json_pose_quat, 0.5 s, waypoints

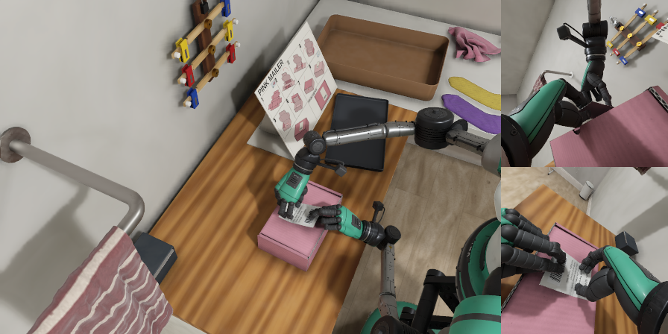R 554 -55 94, 0 1 -100, 18 98 1, 29, tips 15 24 124, 23 68 125, 6 68 125, -10 40 66, -21 39 59. L 489 -57 104, 91 29 -29, -27 -12 -96, 0, tips 14 -39 124, 23 -49 125, 6 -52 125, -10 -43 56, -22 -41 51. Base. Camera 290 599 1195, 32 -53 -79, -87 -48 -4
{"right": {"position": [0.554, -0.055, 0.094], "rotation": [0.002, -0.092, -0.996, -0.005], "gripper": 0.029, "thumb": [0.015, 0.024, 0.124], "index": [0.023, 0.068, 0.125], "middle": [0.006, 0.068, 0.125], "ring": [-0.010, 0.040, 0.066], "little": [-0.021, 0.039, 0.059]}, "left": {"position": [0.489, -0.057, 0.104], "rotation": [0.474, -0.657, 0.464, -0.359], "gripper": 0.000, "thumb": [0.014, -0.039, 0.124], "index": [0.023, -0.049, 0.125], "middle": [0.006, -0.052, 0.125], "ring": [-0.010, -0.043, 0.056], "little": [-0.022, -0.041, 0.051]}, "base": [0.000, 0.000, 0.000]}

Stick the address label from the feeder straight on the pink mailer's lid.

{"right": {"position": [0.553, -0.055, 0.085], "rotation": [0.005, -0.092, -0.996, -0.003], "gripper": 0.026, "thumb": [0.015, 0.027, 0.124], "index": [0.023, 0.067, 0.125], "middle": [0.006, 0.067, 0.125], "ring": [-0.010, 0.041, 0.062], "little": [-0.021, 0.040, 0.056]}, "left": {"position": [0.490, -0.057, 0.109], "rotation": [0.474, -0.657, 0.464, -0.358], "thumb": [0.014, -0.037, 0.124], "index": [0.024, -0.053, 0.126], "middle": [0.006, -0.055, 0.126], "ring": [-0.010, -0.043, 0.055], "little": [-0.021, -0.041, 0.051]}}
